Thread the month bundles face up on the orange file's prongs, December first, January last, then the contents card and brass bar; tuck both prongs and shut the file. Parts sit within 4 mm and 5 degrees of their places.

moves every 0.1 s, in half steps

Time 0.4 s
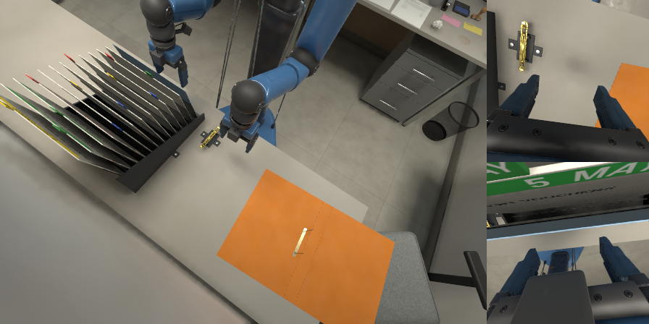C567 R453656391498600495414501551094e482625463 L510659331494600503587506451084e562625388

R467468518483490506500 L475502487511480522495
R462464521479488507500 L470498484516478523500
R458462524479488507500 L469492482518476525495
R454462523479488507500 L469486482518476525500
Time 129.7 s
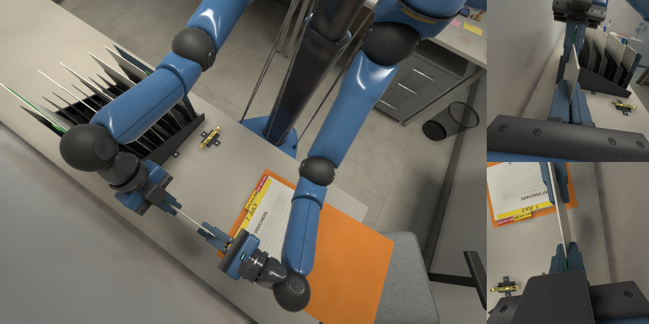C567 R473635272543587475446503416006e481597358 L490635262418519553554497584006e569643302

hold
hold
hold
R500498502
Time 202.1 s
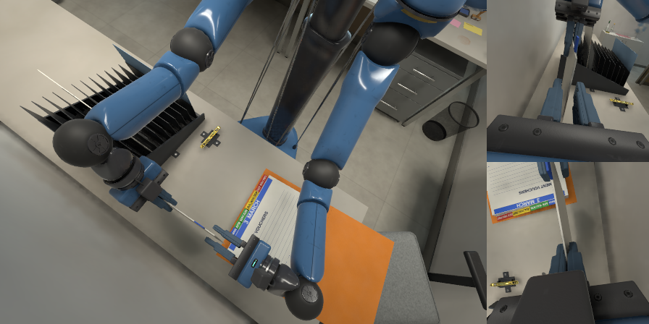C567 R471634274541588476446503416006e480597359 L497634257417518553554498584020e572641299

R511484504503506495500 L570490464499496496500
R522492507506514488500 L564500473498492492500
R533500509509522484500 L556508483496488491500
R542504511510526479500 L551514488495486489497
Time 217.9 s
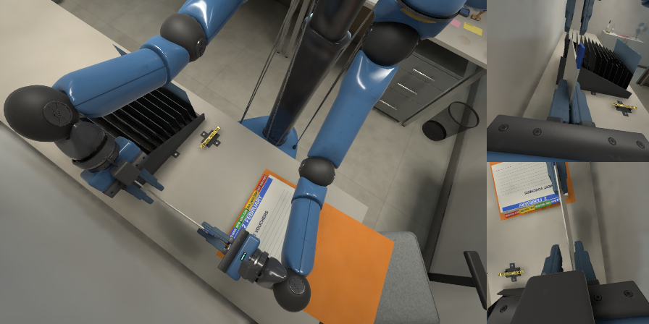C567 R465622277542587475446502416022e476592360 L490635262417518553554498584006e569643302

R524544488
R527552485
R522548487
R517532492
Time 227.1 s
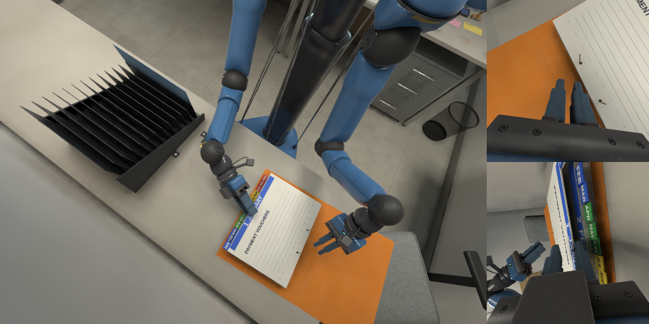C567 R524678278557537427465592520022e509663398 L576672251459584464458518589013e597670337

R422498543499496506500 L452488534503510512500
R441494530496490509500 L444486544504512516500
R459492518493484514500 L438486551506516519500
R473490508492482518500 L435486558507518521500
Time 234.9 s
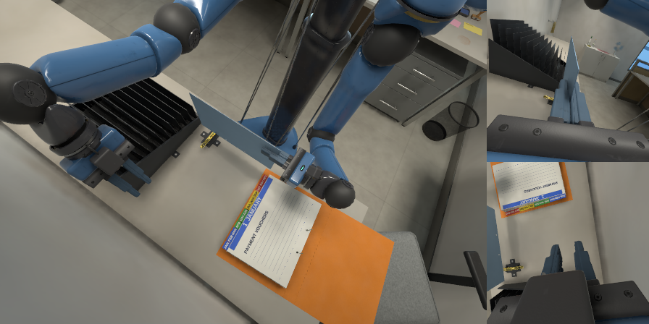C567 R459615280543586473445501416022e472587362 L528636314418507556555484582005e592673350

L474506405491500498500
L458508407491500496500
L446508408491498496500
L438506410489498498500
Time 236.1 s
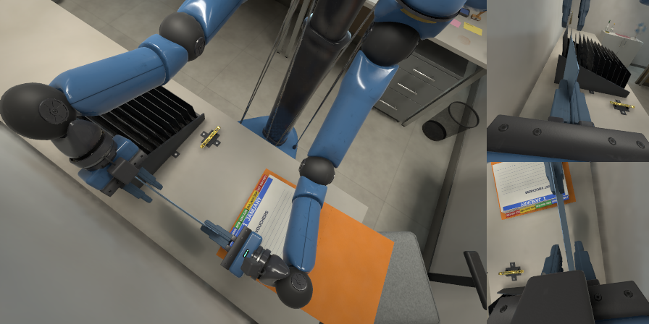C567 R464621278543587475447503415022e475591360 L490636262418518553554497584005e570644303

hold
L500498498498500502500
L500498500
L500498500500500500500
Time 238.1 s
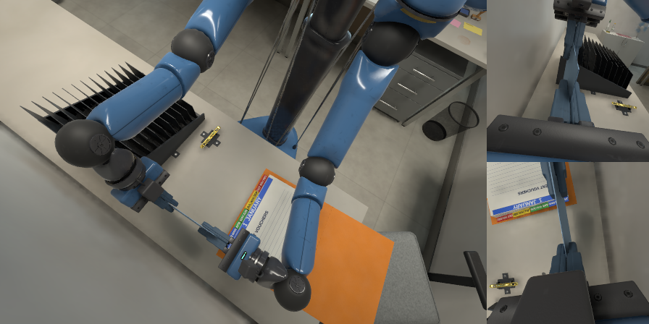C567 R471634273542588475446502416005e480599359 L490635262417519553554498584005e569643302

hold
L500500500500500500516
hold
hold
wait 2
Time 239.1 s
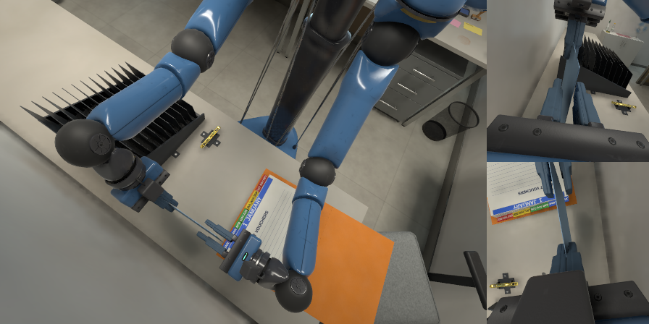C567 R471634274542588475446502416004e480599359 L491635261417519553554498584021e570643301

R498486500 L558488466
R500480502 L571486459
R509482504503506495500 L570490464500496498500
R520490506508514488500 L563498471499492494500
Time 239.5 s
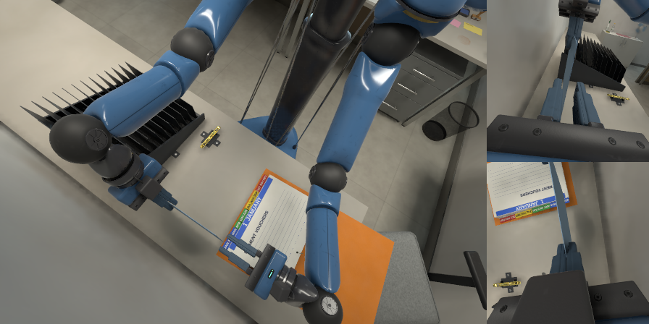C567 R472631274542587475445503417004e480598359 L505633253417519552553497585021e576640297

R529496510510520481500 L557506479496490491500
R535502510512524479500 L552512486495488489497
R543506511513526476500 L548518493497484488500
R548508512513526476500 L546522496497482486500
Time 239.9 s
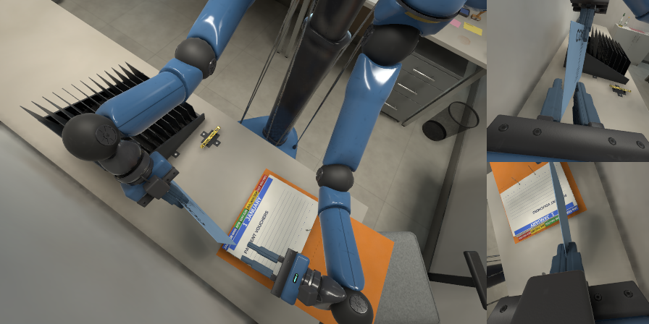C567 R480631276551582474433520429004e482607360 L517635249414527543544496590021e582643298

R552510513513526476500 L547526498494482485500
R554512512513526476500 L545528500494480483496
R554514510513526475500 L544530502496480482500
R552514511513526475500 L544530504496480482500
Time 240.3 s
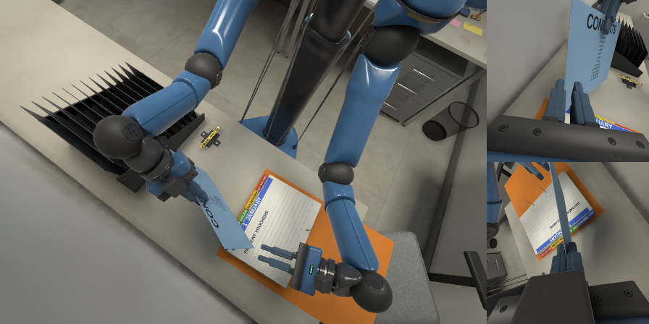C567 R491634278560574470425539446004e485620363 L527642248413539529529495596014e588650304

R552514511513526475500 L542532505494480483500
R551516509513526475500 L542534505494478483500
R548518505512524473500 L544534504494478483500
R544520504510524473500 L546534506494478483500
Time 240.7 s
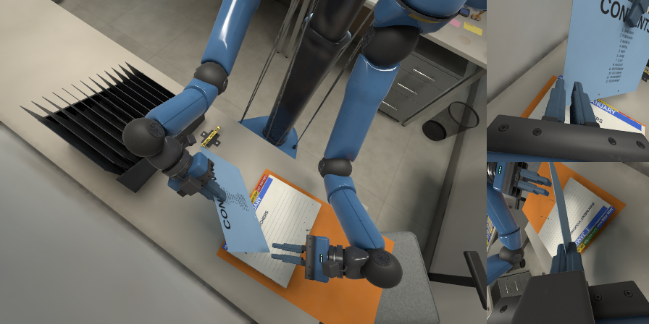C567 R502637279567565464426558465004e490631368 L536649249415551512512497599014e592657312

R540522503508526473500 L546534506496478481500
R535524502506526474500 L546532506496478481500
R531526503506526472500 L548532503494478481500
R529528502506526472500 L548532503494478481500
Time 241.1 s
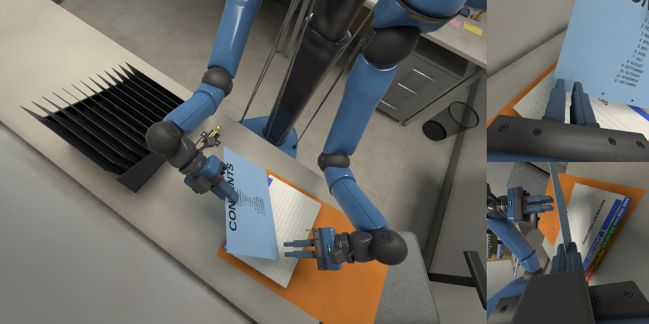C567 R510643280571553453434574483004e494643376 L547656250423563495495501600014e595662320

R529530500504526472500 L550530503496478481500
R526532498504526472500 L550530503496480481500
R524532499504526472500 L550530503496480482500
R522532499504524472500 L549528501496480482500
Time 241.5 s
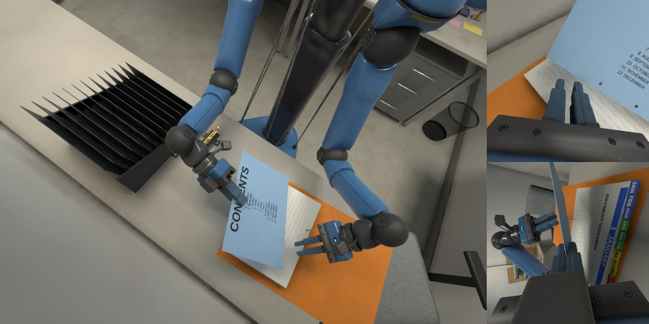C567 R516650279570539441449586497004e500653385 L558663250434573481479507598014e596666327

R522530499502524473500 L549524501496480481500
R522530497502524473500 L548524501496480482500
R522530497502524471500 L545522500496482484500
R522528497502522473500 L543520500496484484500
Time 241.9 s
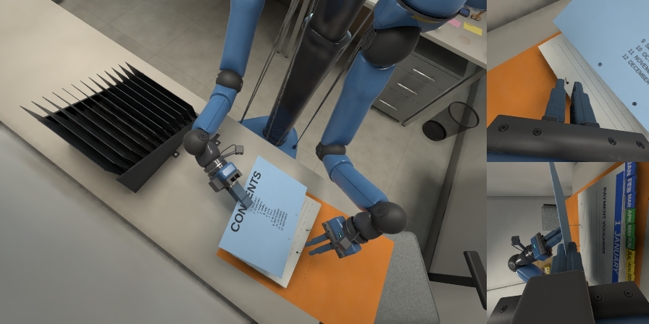C567 R521657278565526429469595506004e505661395 L569669250448580470466513593014e597668333

R521526495500518475500 L539518499496486484500
R521526493499514480500 L535516500499486486500
R522528491498508484500 L529512500499488488500
R522524489496502491500 L522508499498492492500
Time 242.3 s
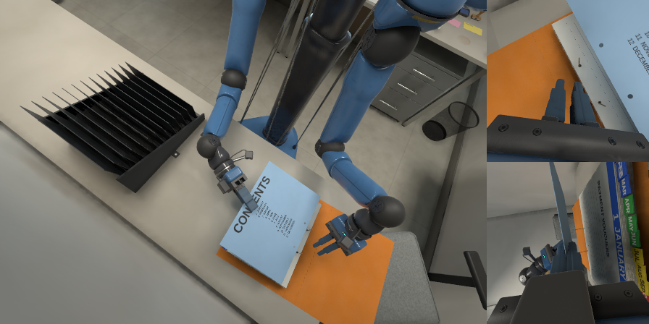C567 R526663277560515422486599508004e509664400 L576672250460584463458519589014e597669336

R515514493497500495500 L512504499499496496500
L504502499
hold
hold
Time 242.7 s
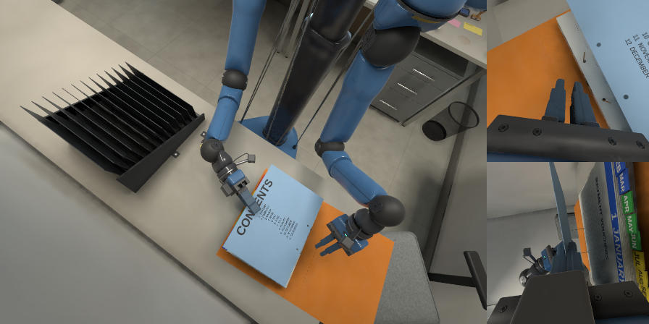C567 R528665276561513422488599507004e509664400 L578673249462584462457520588014e597670337

R511500493500498500500
R521500485500498498500
R521500485
R516504490
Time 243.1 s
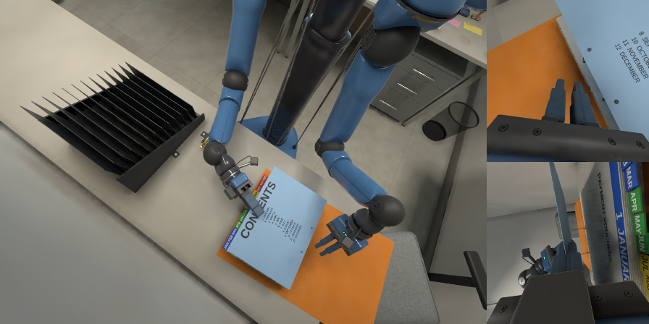C567 R531665273562512422489599507004e510663397 L578673249462584462457520588014e597669337

R507506496
R502512502
R500524502
R500534500
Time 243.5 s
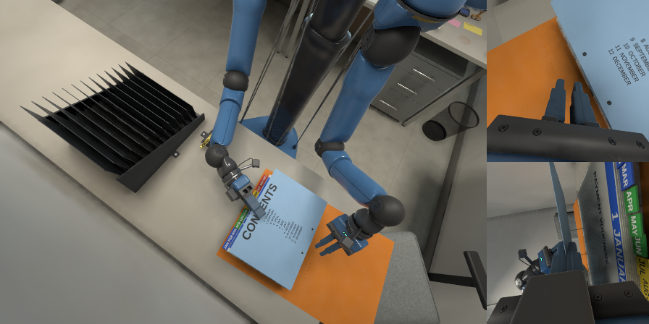C567 R532668273562512422489599507004e510663397 L578673249462584462457520588014e597669337

R500540500500500502500
R500542500
R500528502
hold
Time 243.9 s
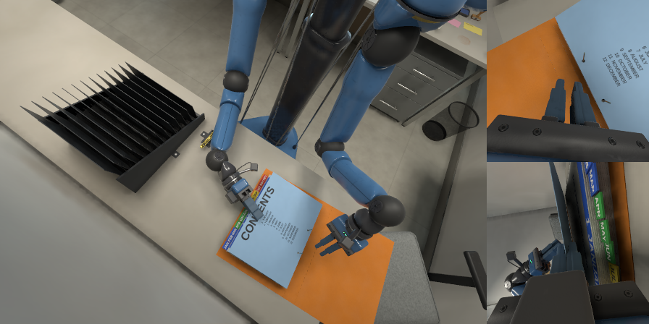C567 R532676273561513422488599507004e510663397 L578673249462584462457520588014e597669337

hold
hold
R500500500500500500518
hold
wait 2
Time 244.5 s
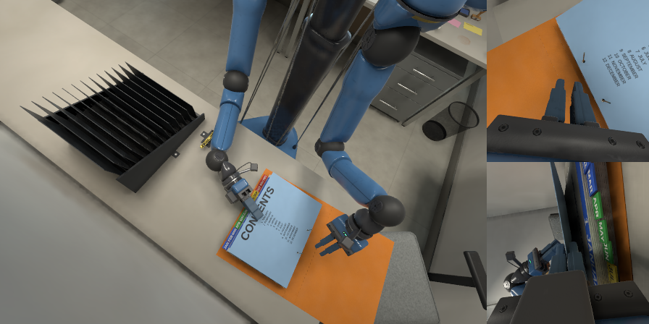C567 R532677273561513422488599507014e510663397 L578673249462584462457520588014e597669337

hold
hold
R500500500504500507500
R498500500511500520500
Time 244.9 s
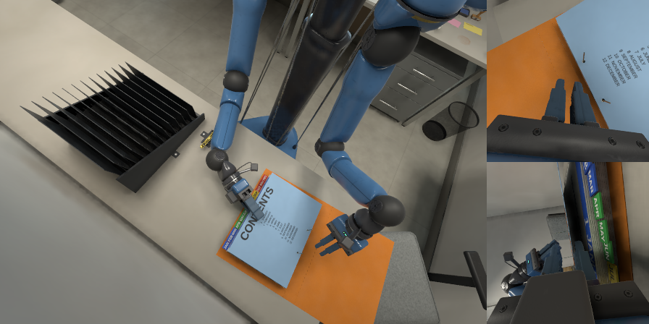C567 R532677273561517423484598509022e510663397 L578673249462584462457520588014e597669337

R493500504517500529500
R486500509517500531500
R462500521514500524500
R431500538
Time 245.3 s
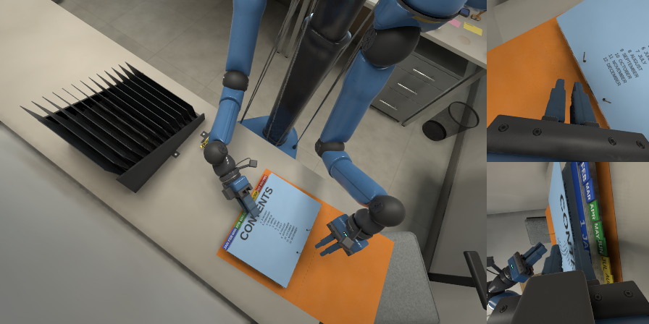C567 R526677276556537426466592520022e510663397 L578673249462584462457520588014e597669337

R431500538
R466500520
R493500504
hold
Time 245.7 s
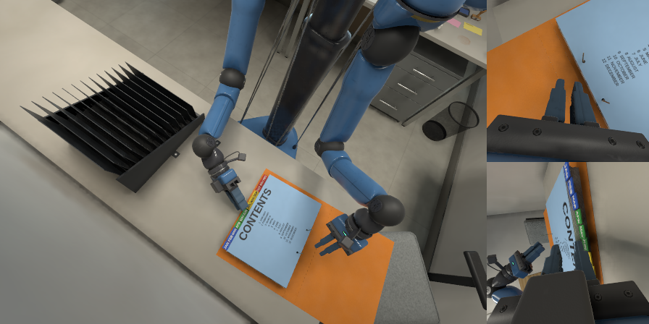C567 R519677280556537426466592520022e507664401 L578673249462584462457520588014e597669337

hold
hold
R500498502
R500492502 L498492502
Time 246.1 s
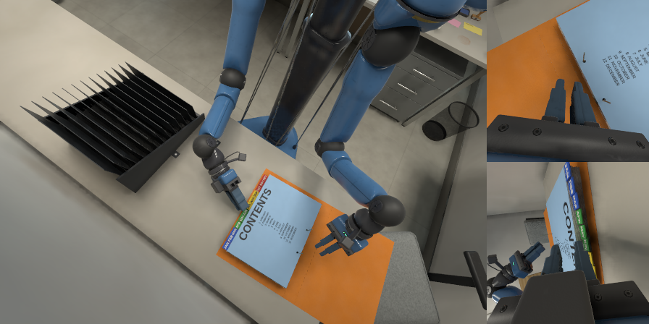C567 R519677280556537426466592520022e507664401 L578673249462584462457520588014e597669337

R500484500e500484500 L500482502e500484502
R500472500e500468500 L502472500e500470502
R500462500e500460500 L502464500e500460502
R500454502e500458500 L500454502e500458498
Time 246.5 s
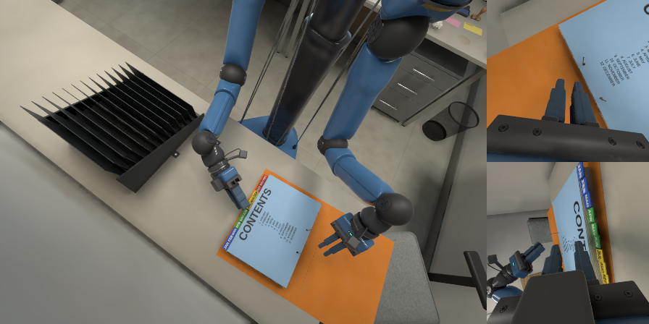C567 R519670280556537426466592520022e507659401 L578666249462584462457520588014e597664336

R500444500e500456498 L498444500e501456494
R500450500e500458498 L498450500e499458496
R500458500e500460500 L500458500e500460500
R500460500e500460500 L500460500e500460502
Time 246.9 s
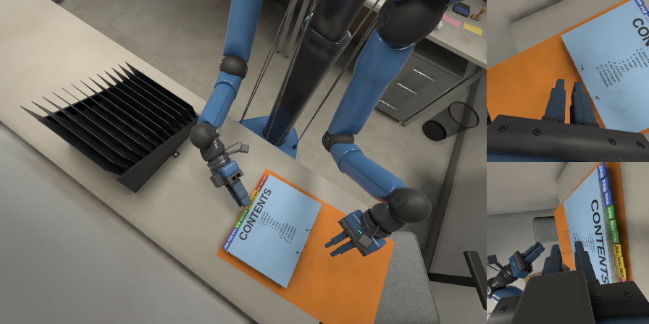C567 R519659280556537426466592520022e507650400 L578655249462584462457520588014e597654336

R500458500e500458500 L500458500e500460500
R500460502e500460500 L500462500e500460502
R500460502e500460500 L500460500e500460502
R500460500e500458500 L500458500e500460502
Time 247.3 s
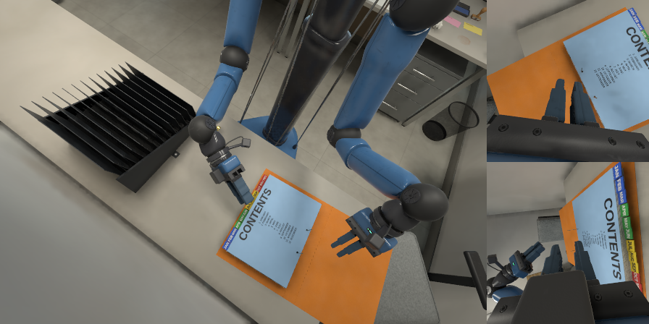C567 R519650280556537426466592520022e507640400 L578646249462584462457520588014e597645336

R500458500e500458500 L500458500e500458502
R502458500e500458500 L500460502e500460502
R502460500e500460500 L500460502e500460502
R500460500e500460500 L500460500e500460500
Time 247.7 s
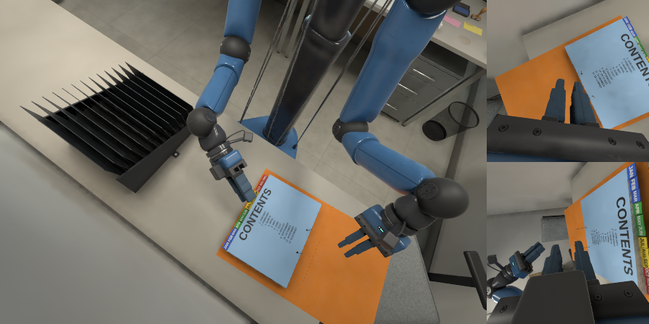C567 R519641280556537426466592520022e507631400 L578637250462584462457520588014e597636336

R500460500e500460500 L500460500e500460500
R500460500e500460500 L500460500e500460500
R500460502e500460500 L500458500e500460500
R500462502e500460500 L500462500e501460504
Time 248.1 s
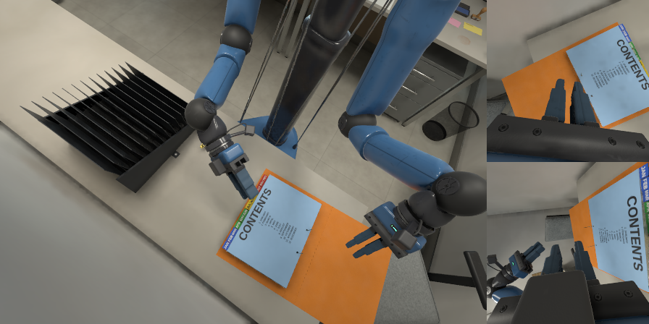C567 R519632280556537426466592520022e507622400 L578628249462584462457520588014e597627336

R500472500e500460502 L500472500e500462508
R500484500e500474500 L500484502e500476508
hold
hold
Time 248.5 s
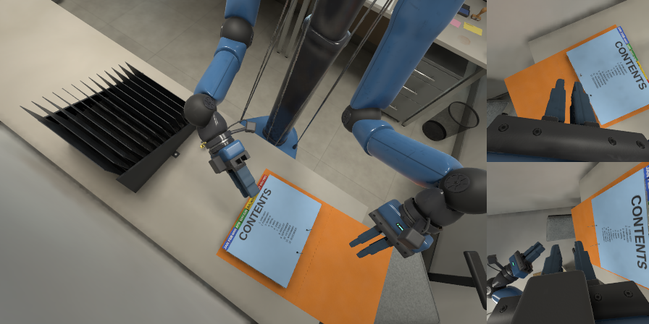C567 R519630280556537426466592520022e507617401 L578626250462584462457520588014e597622337

L500498498
hold
hold
R496498501500498502500 L489504515497510497500
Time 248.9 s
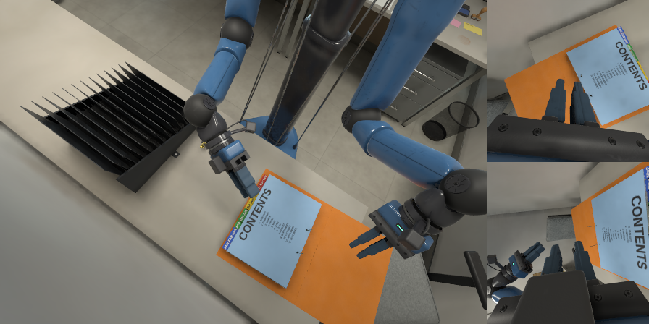C567 R519629280556537426465592520022e507617401 L578626250462584462458520588014e597622337

R492500500502498502500 L474512529497522495500
R487502499504498501500 L462518540496528493500
R485502497504498501497 L457522547496534491500
R483502498504496501500 L454524550496536491500
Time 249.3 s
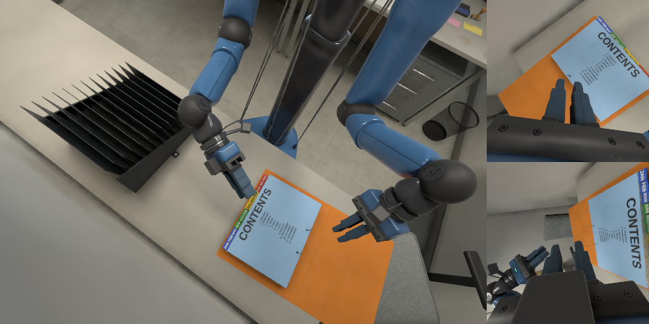C567 R516630280557540428464591522021e506616399 L569630259459586469481525595014e596624343

R483502498504496501500 L450526552496536491503
R483502496504496501500 L449526555494536491500
R485502497504496501500 L451524554494536491500
R485502497504498501500 L452524552496536491500
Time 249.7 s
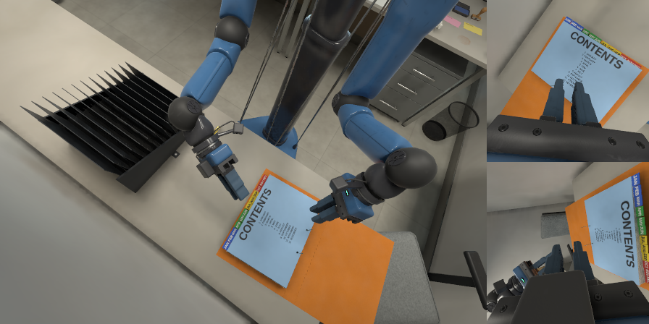C567 R513631279559542431463590524019e504614395 L559636271458588476509530595017e594626352

R483504498504498501500 L452524552496536491500
R483502496504496501500 L452526552496536491500
R485500497505496503500 L454524550496534491500
R487502497505498503500 L456524549496534491500
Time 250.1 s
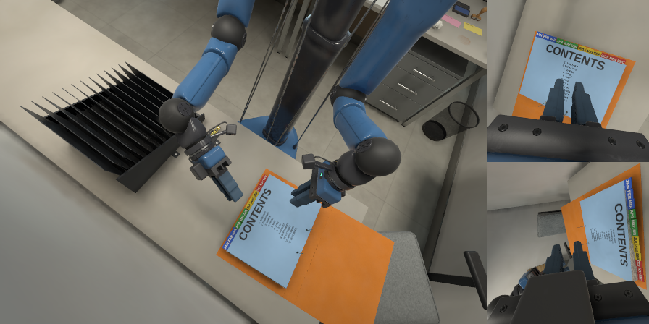C567 R509631278560546434461588526019e501611393 L548642282460590484536532588017e594626358

R485502497504498501497 L458522549496534491500
R485502497504496501500 L458522549496534493500
R485502497504496501500 L457524547496534493503
R485502497504496501500 L457524547496532491500
